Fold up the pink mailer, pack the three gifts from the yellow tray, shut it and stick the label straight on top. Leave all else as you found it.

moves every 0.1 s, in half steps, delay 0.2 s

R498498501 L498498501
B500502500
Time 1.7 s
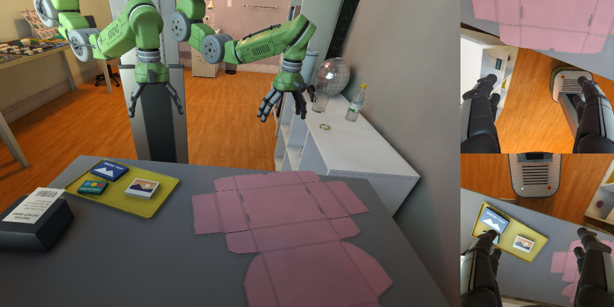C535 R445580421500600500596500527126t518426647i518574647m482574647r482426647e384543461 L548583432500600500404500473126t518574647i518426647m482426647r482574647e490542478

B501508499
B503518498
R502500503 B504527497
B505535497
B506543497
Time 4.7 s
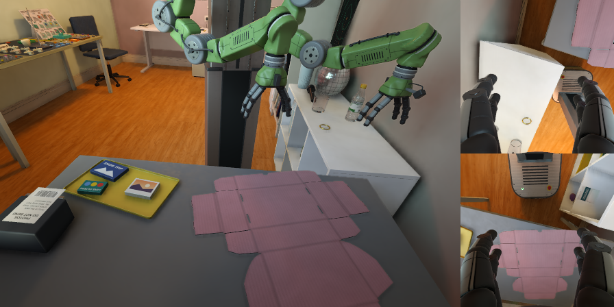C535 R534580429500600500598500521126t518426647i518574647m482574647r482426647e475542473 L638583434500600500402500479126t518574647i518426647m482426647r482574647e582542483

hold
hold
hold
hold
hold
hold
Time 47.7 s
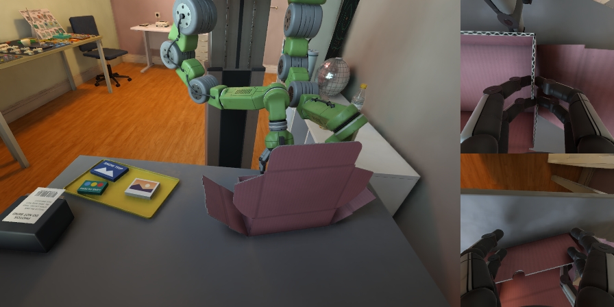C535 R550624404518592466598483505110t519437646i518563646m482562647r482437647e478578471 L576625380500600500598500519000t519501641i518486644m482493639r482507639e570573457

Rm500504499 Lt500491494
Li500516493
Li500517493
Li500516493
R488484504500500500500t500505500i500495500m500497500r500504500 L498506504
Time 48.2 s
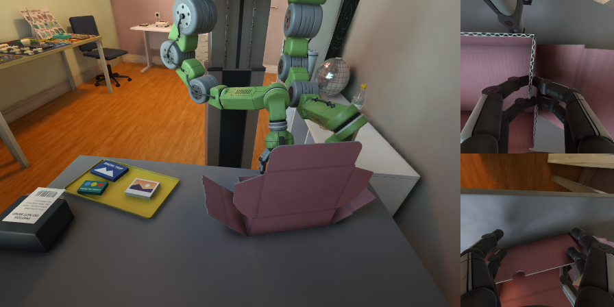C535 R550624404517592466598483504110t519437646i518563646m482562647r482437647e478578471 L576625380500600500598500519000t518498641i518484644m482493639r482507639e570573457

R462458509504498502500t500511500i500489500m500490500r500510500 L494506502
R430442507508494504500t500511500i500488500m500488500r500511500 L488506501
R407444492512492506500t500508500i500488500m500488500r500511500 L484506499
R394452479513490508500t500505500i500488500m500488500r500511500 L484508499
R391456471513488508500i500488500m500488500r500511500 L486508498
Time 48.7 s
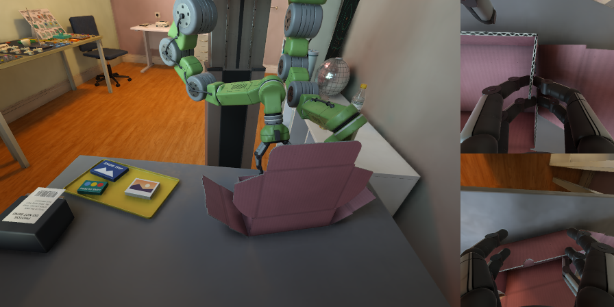C535 R543617405517593468598484506092t519447646i518554646m482555647r482445647e475576473 L575625380500600500598500519000t518498641i518485644m482493639r482507639e570573457

R391458471513488508500t500505500i500495500m500489500r500511500 L489508498
R390458473513488508500t500507500i500495500m500495500r500505500
R390460470513488508500t500509500i500496500m500496500r500505500 L496506501
R390464463512490506500t500499500m500497500
R395472449512492503500t500507500i500483498m500484498r500517498
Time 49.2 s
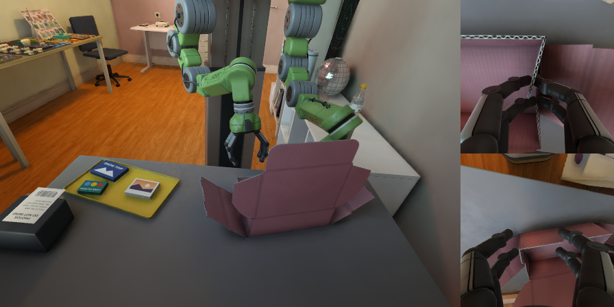C535 R516606399515597480598487515071t519454646i518542646m482540647r482459647e471570475 L572626380500600500598500519000t518498641i518485644m482493639r482507639e569573456

R404484435513494500500t500504500i500499500m500499500r500501500
R411494421512496499500t500510499i500490498m500491498r500510498
R417504412512498499500t500501500i500507501m500507501r500493501
R422508409510500497500
R425510406509500496500m500507501r500493501
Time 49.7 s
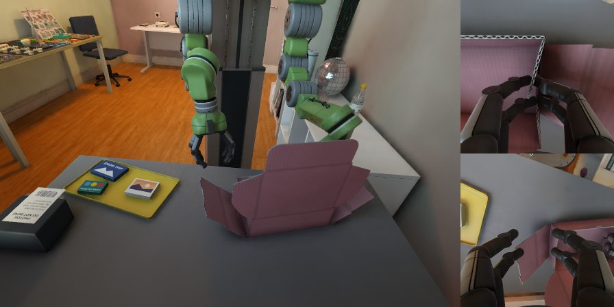C535 R491601385516598493597486520053t519463646i518533646m482532646r482468646e472565462 L572626380500600500598500519000t518498641i518485644m482493639r482507639e569573456

R425510406508500497500
R425510406508500497500
R438508424506500498500
R466504458
hold
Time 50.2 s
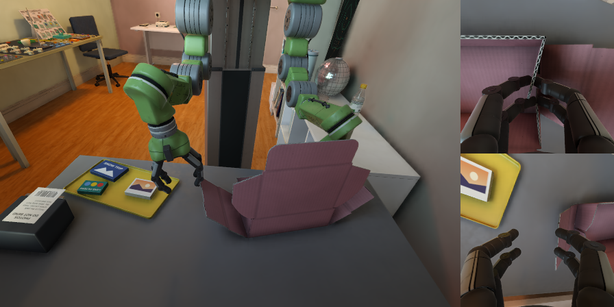C535 R471603362520598503596480519059t519463647i518537647m482538647r482462647e466559436 L572626380500600500598500519000t518498641i518485644m482493639r482507639e569573456

R502498503498500501500
hold
hold
hold
R516530498501500494500
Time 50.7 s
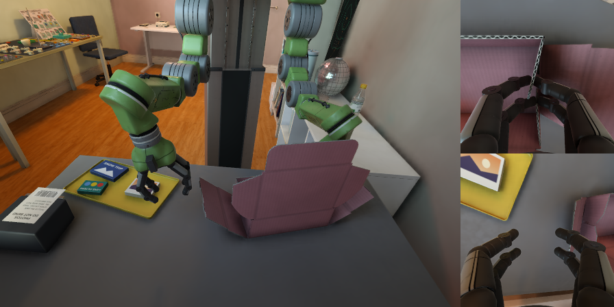C535 R466604357521598504596479519059t519462647i518538647m482538647r482462647e464557430 L572626380500600500598500519000t518498641i518485644m482493639r482507639e569573456

R535558496503498490500
R553558501503496488500
R565532507502498489500
R576504515502500489500
R582488519502500489500
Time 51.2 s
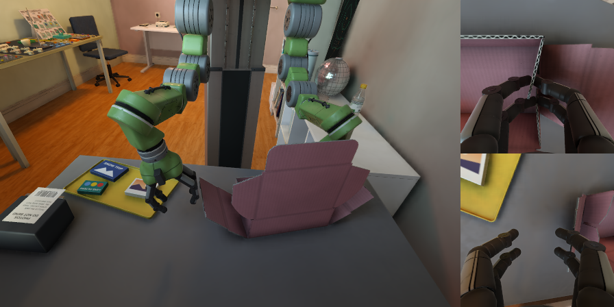C535 R473612356526596506594474520059t519462647i518538647m482538647r482462647e465561429 L572626380500600500598500519000t518498641i518485644m482493639r482507639e569573456

R587490523503500490500i500503500
R587500523502500493500m500503500
R581500522i500502501m500502500
R573498521498500504500m500501500
R562494516496500515500
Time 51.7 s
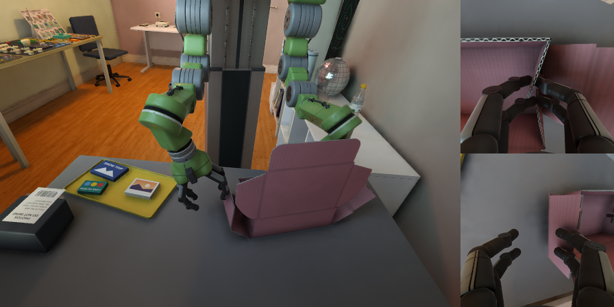C535 R493611360535593508591464520059t519462647i518538646m482538647r482462647e470561432 L572626380500600500598500519000t518499641i518485644m482493639r482507639e569573456

R555490514494500525500i500501500
R550494513492500533500
R547498513492500536500
R547508513492500533500
R547522513493500528500i500505500 L498506501
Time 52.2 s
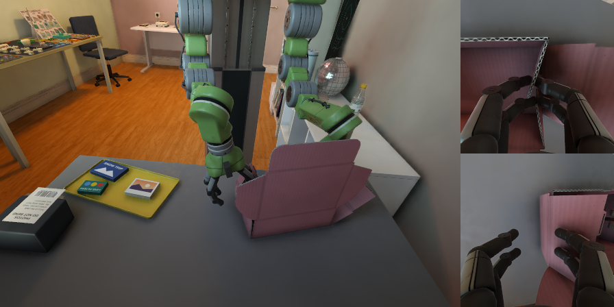C535 R508610363521598504596479521058t519462647i518537647m482538646r482462647e479561435 L572626380500600500598500519000t518499641i518485644m482493639r482507639e569573456

R538538511496500518500
R526544508i500508501m500505501
R512534506500500503500i500507501m500505501
Ri500501500
Ri500498500
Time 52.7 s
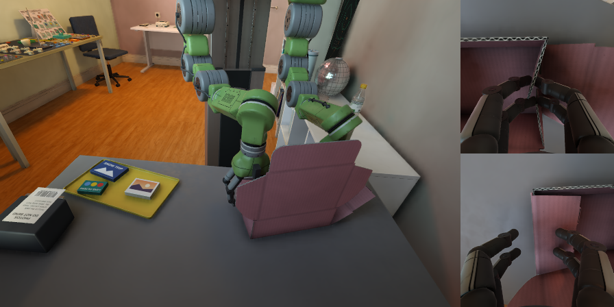C535 R517615365500600500598500521060t519462647i518539646m482536646r482462647e487563436 L572626380500600500598500519000t518499641i518485644m482493639r482507639e569573456

Ri500497500
R497504500t500503500m500498500r500503500
R496512501t500505500i500495500m500495500r500505500
R494518499i500495500r500505500
R492522499t500505500i500495500m500495500r500505500
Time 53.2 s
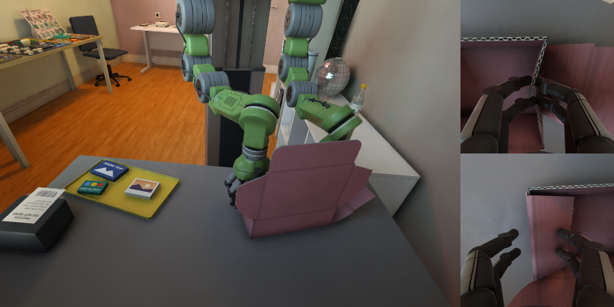C535 R518617365500600500598500521060t519463647i518540647m482540647r482463647e488564436 L572626380500600500598500519000t518499641i518485644m482493639r482507639e569573456

R490522497t500505500i500500499m500500499r500505500
R492524499t500505500i500501500m500501500r500505500
R493524498500498500500t500505500r500506500
R493524498t500505500r500506500
R493522498t500505500r500506500
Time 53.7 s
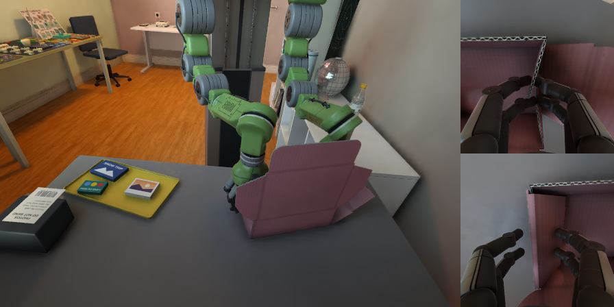C535 R517622365500600500598500521050t519471647i518537646m482537646r482470647e487566436 L572626380500600500598500519000t518499641i518485644m482493639r482507639e569573456

R492522499t500505500r500506500
R492520499t500505500r500506500
R494514499t500505500r500506500
Rt500505500r500506500
Rt500505500r500506500
